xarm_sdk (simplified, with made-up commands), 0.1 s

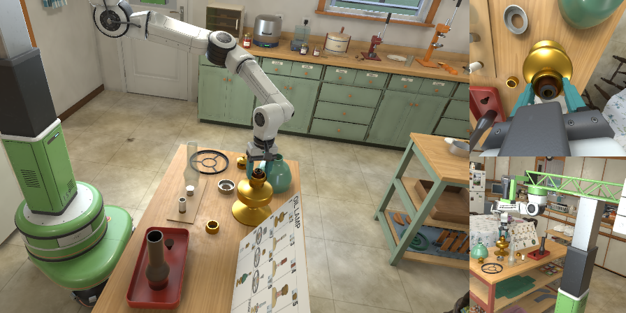R 875 -230 189, 0 -1 -100, 95 31 0, 58. Base. Camera 783 -1097 840, 0 83 -56, 99 6 9
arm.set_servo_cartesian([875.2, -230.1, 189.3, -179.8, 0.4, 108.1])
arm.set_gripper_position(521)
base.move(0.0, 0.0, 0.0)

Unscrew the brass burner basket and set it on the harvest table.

arm.set_servo_cartesian([875.1, -229.1, 188.8, -179.7, 0.3, 119.0])
arm.set_gripper_position(611)
base.move(0.1, 0.1, 0.0)
